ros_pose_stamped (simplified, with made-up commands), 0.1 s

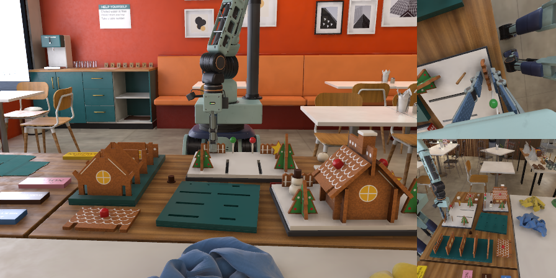R 323 -21 54, 0 0 -100, -100 2 0, 25. Base. Camera 1571 31 382, -97 -5 -24, -5 100 -1
pose: {position: {x: 0.3226, y: -0.0207, z: 0.0535}, orientation: {x: -0.700, y: 0.714, z: 0.000, w: 0.002}}
gripper: {position: 0.0249}
base: {forward: 0.0000, left: 0.0000, turn_left: 0.000}

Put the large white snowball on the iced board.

pose: {position: {x: 0.3230, y: -0.0198, z: 0.0625}, orientation: {x: -0.700, y: 0.714, z: 0.000, w: 0.002}}
base: {forward: -0.0001, left: -0.0001, turn_left: 0.000}
